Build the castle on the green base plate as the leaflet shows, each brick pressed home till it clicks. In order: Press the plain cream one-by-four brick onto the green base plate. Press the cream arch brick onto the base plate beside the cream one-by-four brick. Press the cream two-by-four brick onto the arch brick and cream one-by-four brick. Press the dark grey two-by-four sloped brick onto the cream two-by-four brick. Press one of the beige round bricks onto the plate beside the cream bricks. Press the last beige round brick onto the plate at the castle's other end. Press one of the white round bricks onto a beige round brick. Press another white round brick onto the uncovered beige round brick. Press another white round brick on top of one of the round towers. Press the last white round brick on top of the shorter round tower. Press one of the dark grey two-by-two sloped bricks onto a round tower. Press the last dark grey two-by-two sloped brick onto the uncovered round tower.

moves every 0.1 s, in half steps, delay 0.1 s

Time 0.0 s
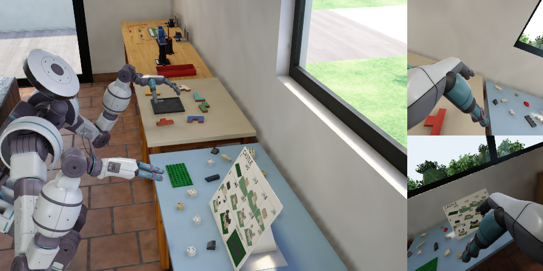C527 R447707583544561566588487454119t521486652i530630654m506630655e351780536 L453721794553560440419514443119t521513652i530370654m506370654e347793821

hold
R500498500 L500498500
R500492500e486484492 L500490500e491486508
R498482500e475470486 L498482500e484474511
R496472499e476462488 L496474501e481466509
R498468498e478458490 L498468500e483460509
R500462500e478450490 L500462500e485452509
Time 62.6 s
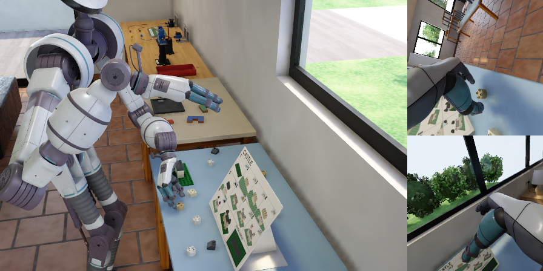C527 R496625551557561555576487436119t521486652i530630654m506630655e368680520 L473772630548586483534500594038t521482653i521402654m509446593e421736768

L504516498t500491500i501511500
L500506500t500492500i501511500
Lt500492500i501511500
Lt501491500i501506500
Lt501501500i500500499
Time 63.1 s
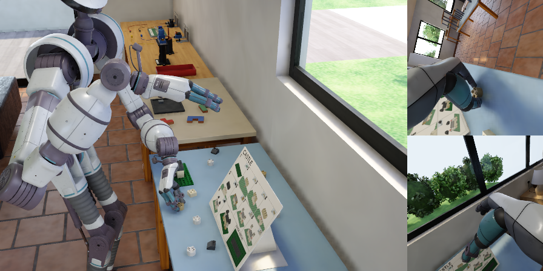C527 R496625552557561555576487436119t521486652i530630654m506630655e368680520 L474776630549585482534500594016t521468653i523418655m509446593e419737767

Lt501495499i501507498m500500498
Lt501488497i502515496m500501496
Lt502481494i503520494
Lm500500496
L501496502t502479494i503519494m500500496
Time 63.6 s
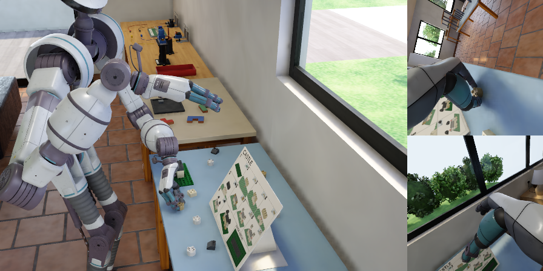C527 R496625552557561555576487436119t521486652i530630654m506630655e368680520 L474776630549585482534500594013t521467653i523421654m509446590e419737767

L501472508500502500500t502480495m500500496
L499448520500506500500m500500496
L495442547498516501500m500500496
L492452577501526502500
L494462597501532502500m500500496
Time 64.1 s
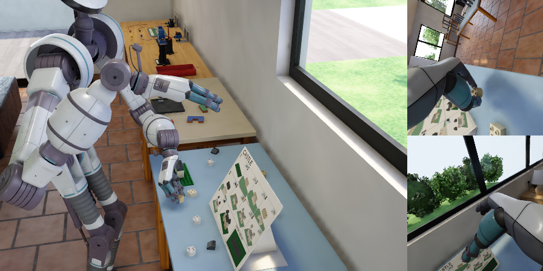C527 R496625551557561555576487436119t521486652i530630654m506630655e368680520 L474768635548585479540500592013t521467653i523421654m509446583e424733773

L495470604501536502500e541422611
L495478604501536502500
L495482604501536502500m500498499
L495484604501536502500
L495488606501536502500
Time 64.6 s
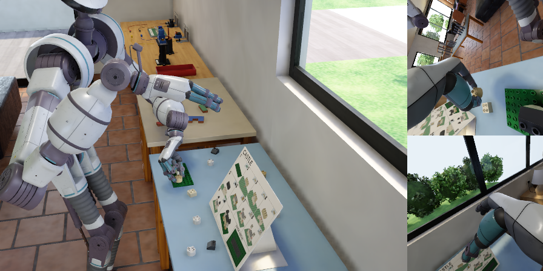C527 R497625552557561555576487436119t521486652i530630654m506630655e368680520 L471760661539585466566499575013t521467653i523421654m509445579e433712802

L493492606501534502500
L495494606501534502500
L495496604501536502500
L495496604501536502500
L495496604501534502500
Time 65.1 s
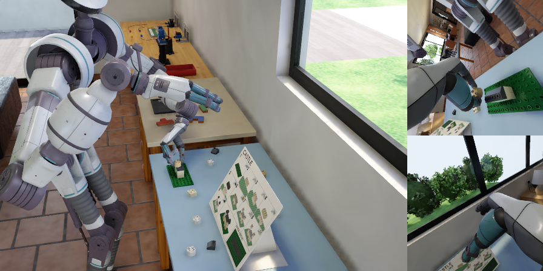C527 R496625552557561555576487436119t521486652i530630654m506630655e368680520 L469757689526585455587500550014t521467653i523421654m509444579e432692822

L497502598501532502500
L498522574503526501500
L500542543503518501500
L500550517503510501500
L503546501
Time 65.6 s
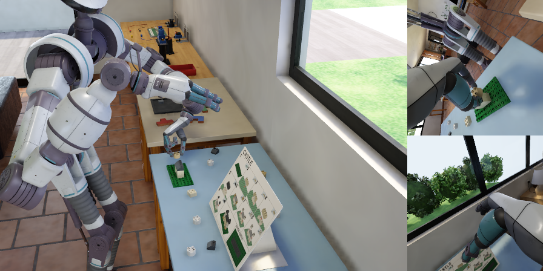C527 R496625552557561555576487436119t521486652i530630654m506630655e368680520 L467761710513586450597500526014t521467653i523421654m509444579e429683829

L502538495
L502532495
L500520496
L501510497
hold
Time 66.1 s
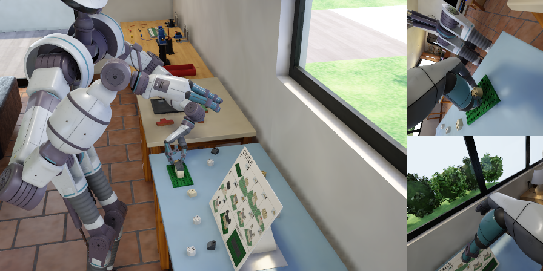C527 R496625552557561555576487436119t521486652i530630654m506630655e368680520 L468770709512586450597501524014t521467653i523421654m509444579e429688826

hold
hold
L500506496
L501512491498500501500
L502514488
L503512490498498501500
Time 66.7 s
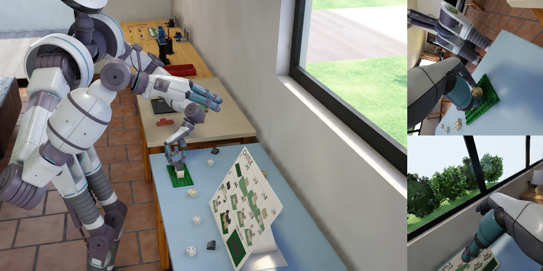C527 R496625552557561555576487436119t521486652i530630654m506630655e368680520 L468772708512586450597501524014t521467653i523421654m509444579e429689825

L501508493
L499506498
L498504501
L498504501t504480495
L500504500
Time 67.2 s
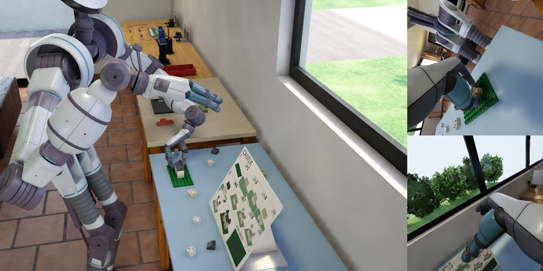C527 R496625552557561555576487436119t521486652i530630654m506630655e368680520 L468774707512585449597501525014t521467653i523421654m509444579e429691824

L500506500
hold
hold
L499504498t504476494i504523493
Lt504474492i504525491
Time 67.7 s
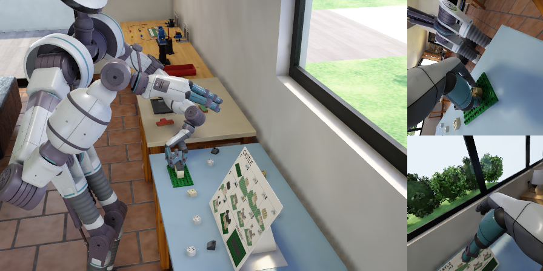C527 R496625551557561555576487436119t521486652i530630654m506630655e368680520 L468774707512585449597501525014t521467653i523421654m509444579e429691824

L499510498t504473492
L499514498i504526491
L498518496
L498520496
L498524496
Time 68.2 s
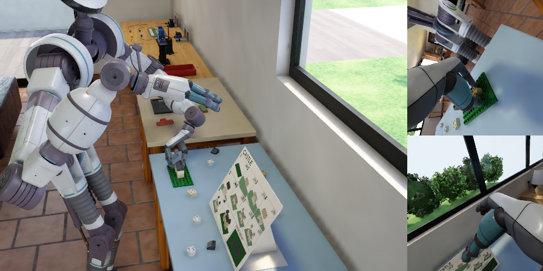C527 R496625552557561555576486436119t521486652i530630654m506630655e368680520 L468775707512585449597501525014t521467653i523422654m509444579e429692824

L500526496
L500526496
hold
L500520496502498499500
L500516496
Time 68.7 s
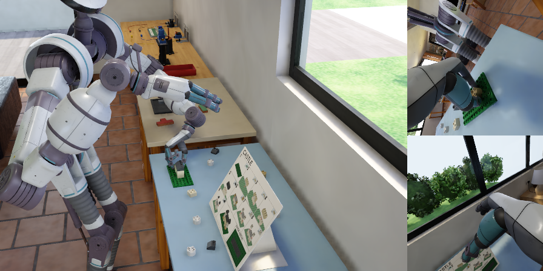C527 R496625552557561555576487436119t521486652i530630654m506630655e368680520 L468775707512585449597502525014t520467653i523422654m509444579e429692824

L500516496502500499500
hold
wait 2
L502510499t502486497i502513496
L504506500t499500500i500501500
L504506500t500501500i500499500
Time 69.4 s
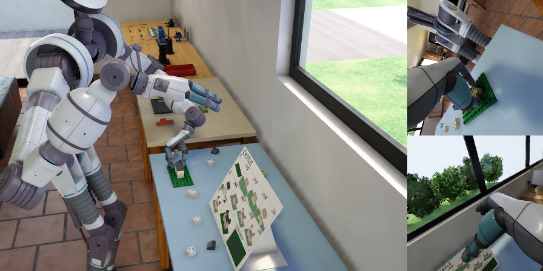C527 R496625552557561555576487436119t521486652i530630654m506630655e368680520 L468775707512585449597502526014t520467653i523422654m509444579e429692824

L504504500t500501500
Lt500501500
L502502499t500501500i500500499
L502500499t501505500i500496500m500500501
L500494500t501509500i498490500m500501506
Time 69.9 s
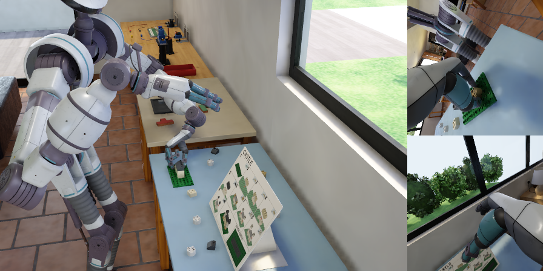C527 R496625552557561555576486436119t521486652i530630654m506630655e368680520 L469775707512585449597502525017t520469653i523419654m509444579e429692824

L500470500t501511500i498486500m500502509
L500444500t501510500i499487500m500502509
L502424499500498500500t501510500i500489500m500500507
L506420500500496500500t501508500i500491500m500500505
L524438495498484501500t500505500e506470515
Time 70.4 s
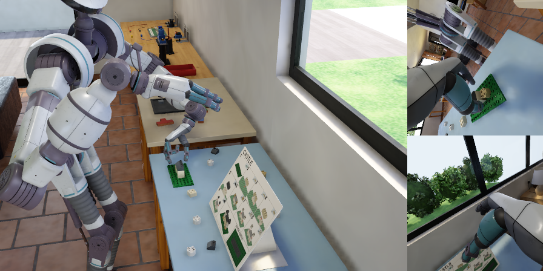C527 R496625552557561555576486436119t521486652i530630654m506630655e368680520 L469764707513586450596501526038t521483653i522402654m509446590e430687826

L544462491498472501500
L556486490498466501500
L560502489497464499500
L559510487497464499500
L559510487497464499500
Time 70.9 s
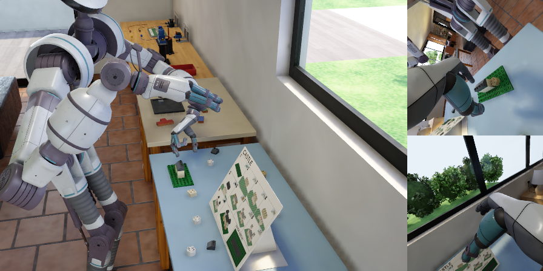C527 R497625552557561555576487436119t521486652i530630654m506630655e368680520 L481755705525585454587501549046t521488653i521396654m509446592e431684828

L559510487499462498500
L559508487498462496500
L559508487498464496500
L559510487499464498500
L559510487499462498500
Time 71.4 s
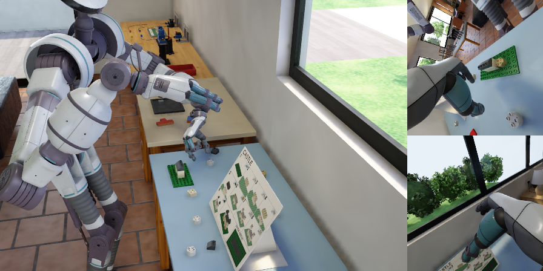C527 R496625552557561555576486436119t521486652i530630654m506630655e368680520 L498757702539585464566501575046t521488653i521396654m509446592e431688826

L559510487498462496500e507514486
L559508485498464496500
L561508486499464498500
L561510486499462498500
L560510484498462496500
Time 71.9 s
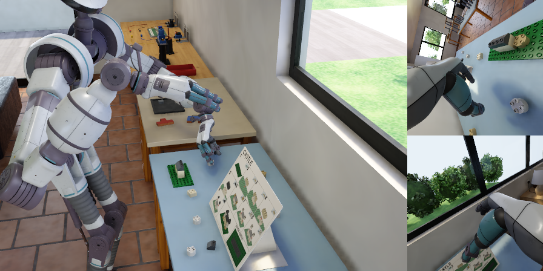C527 R496625552557561555576486436119t521486652i530630654m506630655e368680520 L515759699550584480537501593046t521488653i521396654m509446592e434693821

L560508484500462496500
L563508485501464497500
L560510484501464497500
L562510483501462497500
L560510484501462497500
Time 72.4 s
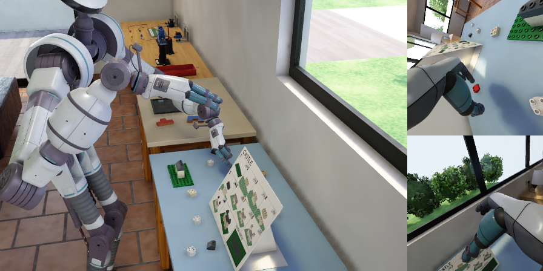C527 R496625552557561555576487436119t521486652i530630654m506630655e368680520 L532761695555584498504501600046t521488653i521396654m509446592e435704809

L563508485500462496500
L563508485501462497500
L563510485501462497500
L564510483503464497500
L562510483503464497500
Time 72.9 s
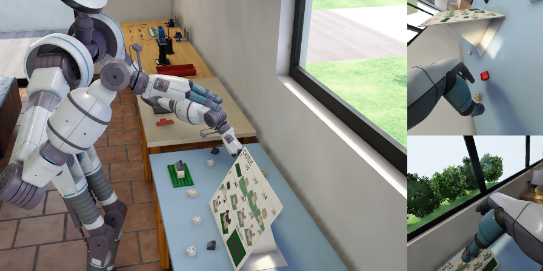C527 R496625552557561555576486436119t521486652i530630654m506630655e368680520 L549763692553583517469501595046t521488653i521396654m509446592e437719790

L563508485503462497500
L560508484501464497500
L550508486501470497500
L537506491503478497500
L517504495504488498500
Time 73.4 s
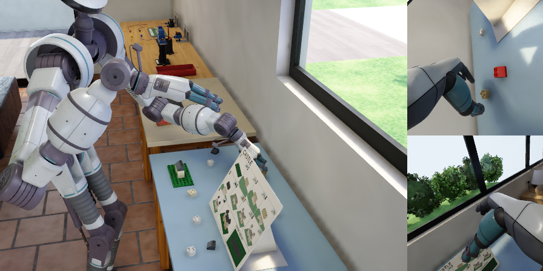C527 R497625551557561555576487436119t521486652i530630654m506630655e368679520 L565766689546583533441501581046t521488653i521396654m509446592e441727767

L506500498502496499500
hold
hold
L502518506t500496500i500503500
L507536508500498500500t500493500i500506500
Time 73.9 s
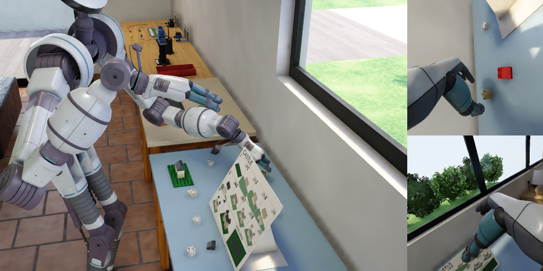C527 R496625552557561555576487436119t521486652i530630654m506630655e368680520 L567766689544582536437500577046t521488653i521396654m509446592e442728763

L509546511t500490500i500509500
L511540511t500489500i500510500
L507530508t500490500i501511500
L503516503t500491500i501511500
L500506500t500492500i501511500
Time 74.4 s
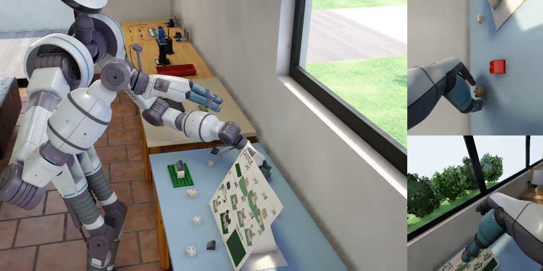C527 R497625552557561555576487436119t521486652i530630654m506630655e368680520 L570776691544582537436500577027t521475653i522409654m509446592e441729762

Lt500491500i501510500
Lt500491500i501509500
Lt501500500i500501500
Lt501492497i501508497m500500498
Lt502484495i503516495m500501496
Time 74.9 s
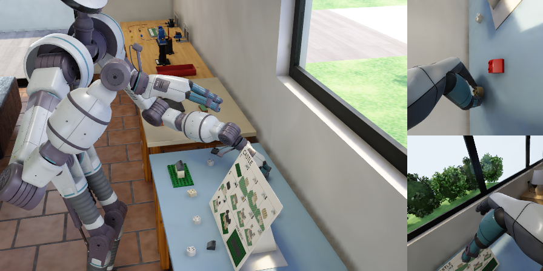C527 R496625552557561555576487436119t521486652i530630654m506630655e368680520 L570776691544582537436500577014t521467654i523419655m509446592e441729761

Lt502481494i503518494
Lt502480495i503519495m500500496
L499496498500498500500i503519494m500500496
L490474497500496500500m500500496
L474452495500492500500m500500496
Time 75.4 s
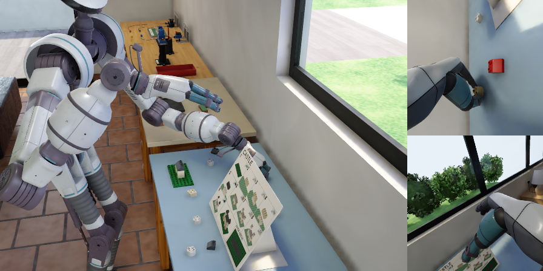C527 R496625552557561555576487436119t521486652i530630654m506630655e368680520 L569776691544582537435500576012t521466653i523420654m509446587e441729761

L443456488499480498500
L413478483500470500500m500500496
L397494479502466499500
L398494479502464499500
L397498479503462501500t503481495m500499498
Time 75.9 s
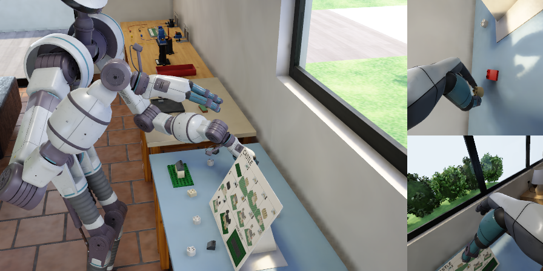C527 R496625552557561555576487436119t521486652i530630654m506630655e368680520 L552768689536582544422501563012t521466653i524420654m509446581e429736756

L397498481503462501500e451522470
L397500481502462499500e474510495
L398500483502464499500m500499499e477508492
L397498481501464502500e450518456
L397498479501464502500e432522435
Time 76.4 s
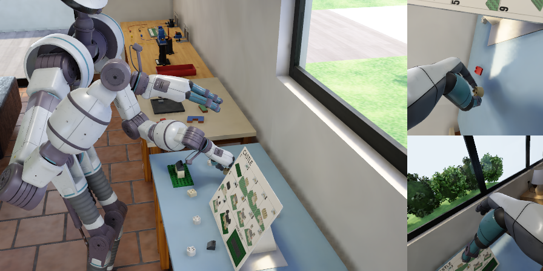C527 R497625552557561555576487436119t521486652i530630654m506630655e368680520 L524767684520582554406501533013t521466653i524420654m509445579e416742749

L396500478503462501500
L397498479503462501500
L398498483503464501500
L399500485503464501500e441506451
L404506487503466501500e444502458
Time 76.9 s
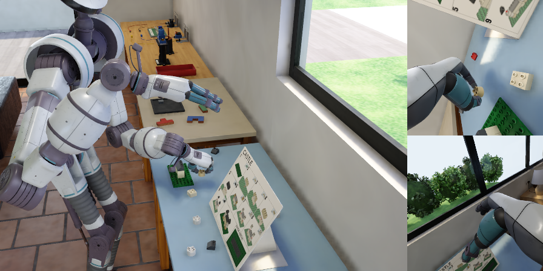C527 R496625551557561555576487436119t521486652i530630654m506630655e368680520 L496766680501582557400501500013t521466653i524420654m509445578e397747734

L415512492503470501500e447502465
L442522500503480501500
L469528508501490502500
L491520510501496502500
L498512505
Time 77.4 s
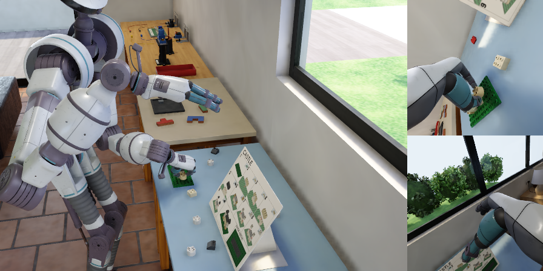C527 R496625551557561555576487436119t521486652i530630654m506630655e368680520 L476770679488582556402501479013t521466653i524420654m509445578e385747728

hold
hold
hold
hold
L496504510501496497500
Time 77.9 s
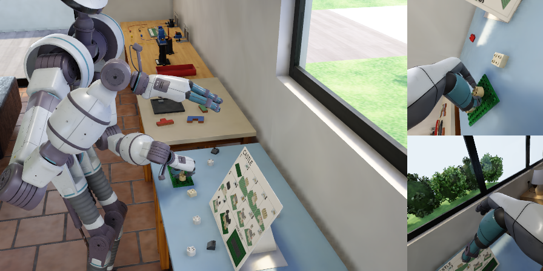C527 R496625551557561555576487436119t521486652i530630654m506630655e368680520 L476772680487582556402500478013t521466653i524420654m509445578e384747729

L490506519501494497500
L493506514
L498504505
L500504500502500499500
L500506500
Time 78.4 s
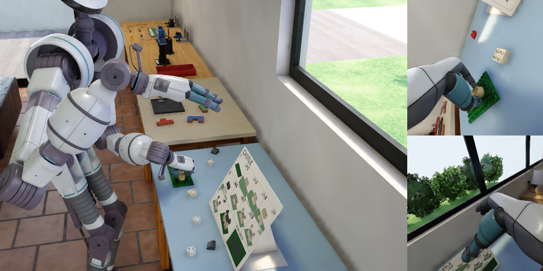C527 R496625552557561555576487436119t521486652i530630654m506630655e368680520 L475773682487582556403501476013t521466653i524420654m509445578e382747730

hold
L500504500
hold
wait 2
L499502503t505476493i504524492
L500504504t505474492i504525491
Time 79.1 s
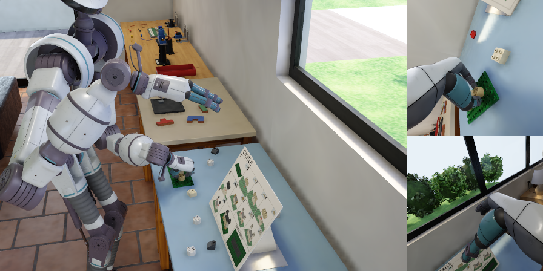C527 R496625552557561555576487436119t521486652i530630654m506630655e368680520 L475773682487581557403502476013t521466653i524420654m509445578e382747730

L502508504t505473492i504526491
L501514502
L499518503
L500520504
L500520504
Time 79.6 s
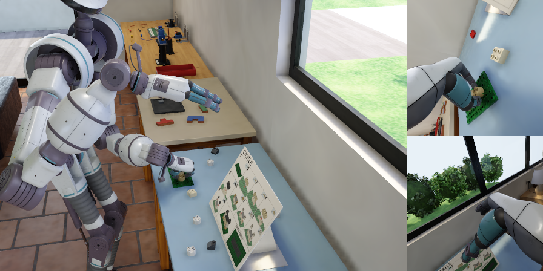C527 R496625551557561555576487436119t521486652i530630654m506630655e368680520 L475774682487581557403502476013t521466653i524421654m509445578e382747730

L500522504t504473492
hold
hold
L500518506
L500514506
L500512506
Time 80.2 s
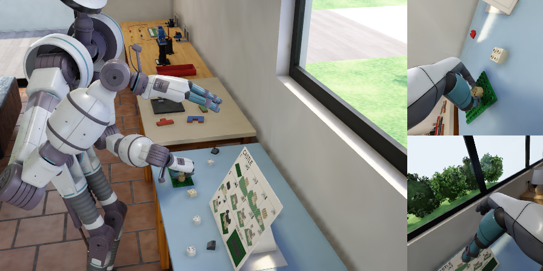C527 R496625551557561555576487436119t521486652i530630654m506630655e368680520 L475775682488581557403503475013t519465652i523421654m509445578e382747730

hold
hold
hold
L499510503t503480495i503520494
L498506501t501493499i501507499
L498506501t500501500i501500500
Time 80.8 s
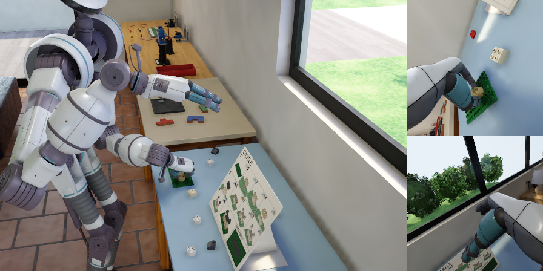C527 R496625551557561555576487436119t521486652i530630654m506630655e368680520 L475775682487581557403502475013t520466653i523420654m509445578e382747730

L498504501i500500499
Lt500501500i500500499
L498502501i500500499
L498498501t500503500i500498500
L498492501t501507500i499493501m500501504
L499468498t501511500i498488501m500500507e511500500
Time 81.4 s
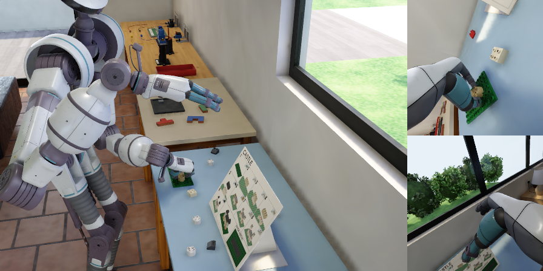C527 R496625552557561555576486436119t521486652i530630654m506630655e368680520 L475775682487581557403502476017t519468653i523417654m509445578e382747730

L501444493500504500500t502511500i499488500m500499509e518500497
L505444470500516500500t501511500i499488500m500500508e520498492
L505460444498526501500t501510500i500490500m500501506e521498489
L508480430498534501500m499501505e524500490
L509498425501538502500e522500495
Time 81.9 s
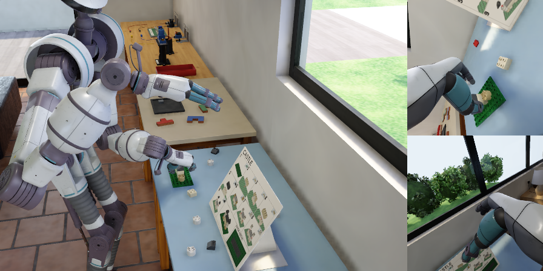C527 R496625552557561555576486436119t521486652i530630654m506630655e368680520 L476763676494582557401502486041t521484653i521400655m509445590e386747729

L509506425501538502500e521500498
L511506426498538501500e523498497
L509510427496538502500e522500500
L511506426496538502500e524498501
L509506427498538501500e526498500
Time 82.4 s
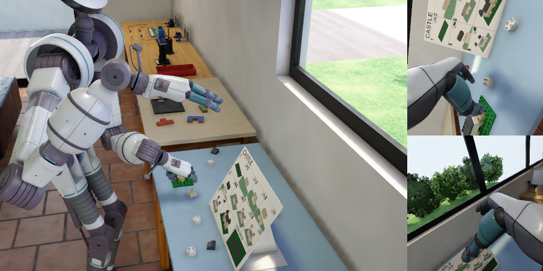C527 R496625552557561555576487436119t521486652i530630654m506630655e368680520 L479763656513582556402501521046t521488653i522397655m508446593e392747727

L511506426498538501500e530498499
L509508427496538502500e530498501
L511506426496540502500
L512506428496540502500
L512506428496538502500
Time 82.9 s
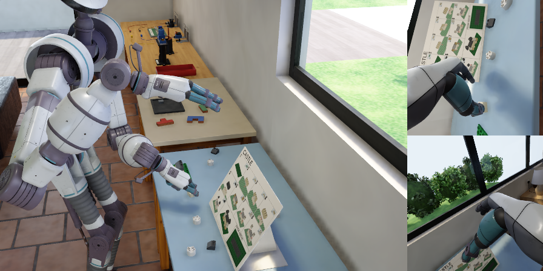C527 R496625551557561555576486436119t521486652i530630654m506630655e368680520 L483765635531582548416500554046t521488653i522397655m508446593e401746726

L512506428498538501500
L511508426499538503500
L512508428497540503500e550490495
L513506432497538503500e553488498
L512504443498532501500
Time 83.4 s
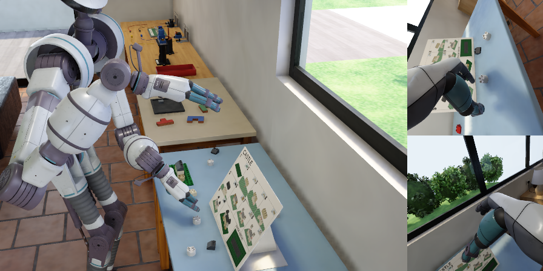C527 R496625551557561555576487436119t521486652i530630654m506630655e368680520 L486766615544583534440500580046t521488653i522397655m508446593e412744723

L509502458498524501500
L504504477
hold
hold
L501500502498502501500
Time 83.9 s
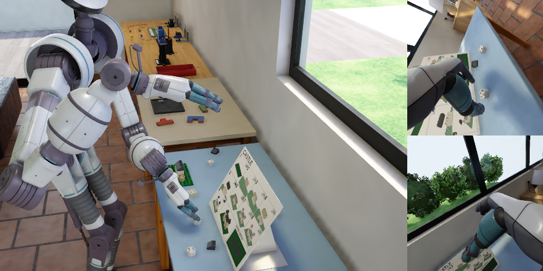C527 R497625551557561555576487436119t521486652i530630654m506630655e368680520 L488767605549583525455500589046t521488653i522397655m508446593e419742721

hold
hold
L509516501t500496500i500502500
L516532502500498500500t500492500i500505500
L517542504t500489500i500508500
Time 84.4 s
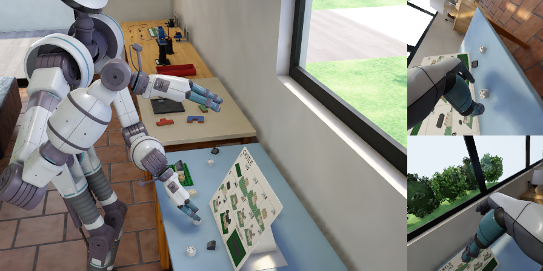C527 R496625552557561555576487436119t521486652i530630654m506630655e368680520 L489768605549584524456500590045t521487653i522397655m508446593e419742722

L514542503t500489500i500510500
L510530504t500490500i501511500
L505516502t500491500i501511500
Lt500492500i501511500
L500502500t500492500i501511500
